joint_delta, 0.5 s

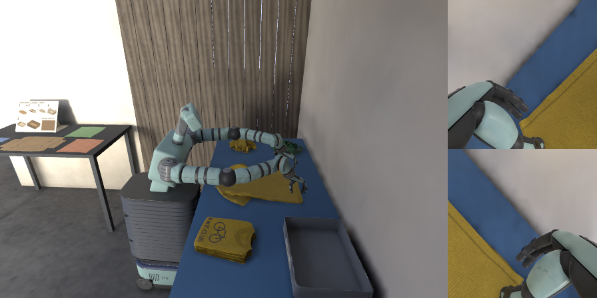R joints 105 37 -65 44 87 -74 52, 803 -156 52, 0 0 -100, 100 2 0, 39, tips 13 13 105, 18 65 105, 4 65 105. L joints 110 35 -76 44 92 -71 57, 798 119 52, 0 0 -100, -100 1 0, 39, tips 13 -14 104, 18 -65 105, 3 -65 105. Torso joints 95. Base. Camera 542 -1346 848, -10 90 -42, 99 10 -2

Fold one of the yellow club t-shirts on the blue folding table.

R465700484860544453621484t500507500i500492500m500493500 L486714490868508471604477t500484499i500513499m500510499 B500500500
